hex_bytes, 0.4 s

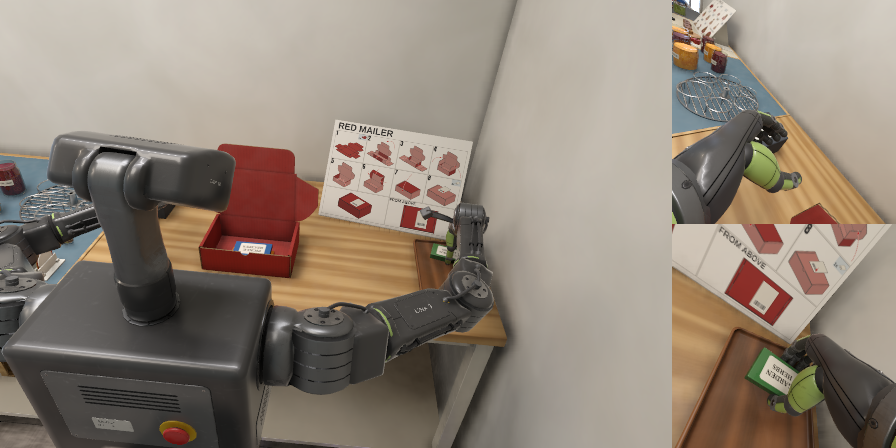R 376 747 959, 1 100 1, 31 -2 95, 54, tips 15 12 124, 21 81 125, 4 82 125, -12 79 121, -27 79 109. L -403 605 1051, 37 43 82, 91 1 -42, 60, tips 15 -9 125, 21 -84 125, 4 -85 125, -12 -85 122, -27 -87 109. Base. Camera 1587, 4 57 82, 100 -7 0

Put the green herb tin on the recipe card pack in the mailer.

8048087F7800800800A198078B47DA8007887F48037A97F97FE7E68028017E6800800800800800800800605800800800800800800800800800800800800800800800800800800
